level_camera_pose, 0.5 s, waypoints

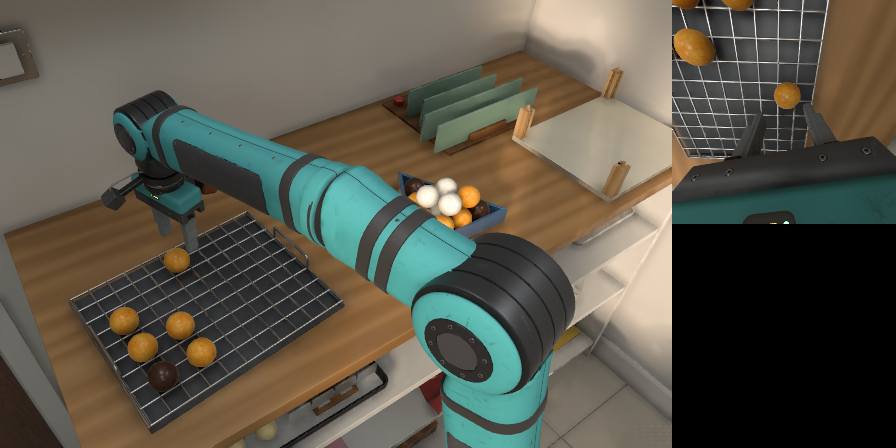R -255 688 690, 0 100 0, -82 0 57, 53. Camera 781, 1 69 73, 100 -2 0
R436672423500600500418500557053

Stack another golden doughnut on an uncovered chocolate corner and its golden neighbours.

R433685422500600501417500555053
